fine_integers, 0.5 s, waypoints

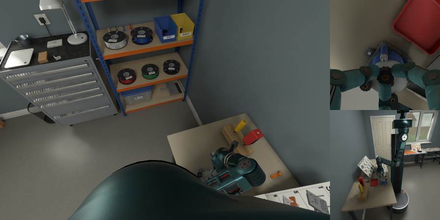R 205 -288 145, 0 0 -100, -99 -13 0, 20, tips 0 -18 152, 16 9 152, -15 9 152. Base. Camera 99 -16 861, 55 -13 -82, -23 -97 0
20533,-28811,14465,23640,-20681,12,1973,0,-1772,15181,1641,947,15181,-1545,892,15207,0,0,0

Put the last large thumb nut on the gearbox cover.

20570,-28524,13478,23896,-20410,-23,465,0,-968,14876,637,345,14676,-440,189,14705,-3,0,2
